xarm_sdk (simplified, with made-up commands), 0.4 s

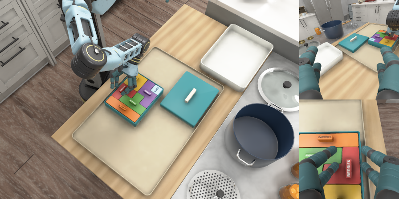R 265 -369 76, -19 -68 -70, -95 30 -3, 43, tips 19 -30 131, 19 29 131, -19 31 131, -19 -29 131. L 395 99 250, 46 -85 -27, -89 -44 -15, 112, tips 19 66 131, 19 -66 131, -19 -66 131, -19 66 131. Base. Camera 556 -869 1065, -13 44 -89, 95 32 2
right.set_servo_cartesian([265.4, -369.0, 75.6, -177.5, -45.2, -109.1])
right.set_gripper_position(325)
right.move_thumb(18.6, -29.7, 131.4)
right.move_index(18.6, 29.2, 131.4)
right.move_middle(-18.6, 31.3, 131.3)
right.move_ring(-18.6, -28.9, 131.3)
left.set_servo_cartesian([395.1, 99.2, 249.8, -150.1, -72.0, -92.5])
left.set_gripper_position(850)
left.move_thumb(18.6, 66.1, 131.0)
left.move_index(18.6, -66.2, 131.0)
left.move_middle(-18.6, -66.2, 131.0)
left.move_ring(-18.6, 66.2, 131.0)
base.move(0.0, 0.0, 0.0)

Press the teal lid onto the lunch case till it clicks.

right.set_servo_cartesian([269.5, -367.3, 99.3, -177.7, -44.8, -108.9])
right.move_thumb(18.6, -29.8, 131.4)
right.move_index(18.6, 29.3, 131.3)
right.move_middle(-18.6, 29.8, 131.4)
right.move_ring(-18.6, -28.5, 131.6)
left.set_servo_cartesian([395.0, 99.1, 249.9, -150.2, -72.0, -92.4])
base.move(0.0, 0.1, 0.0)
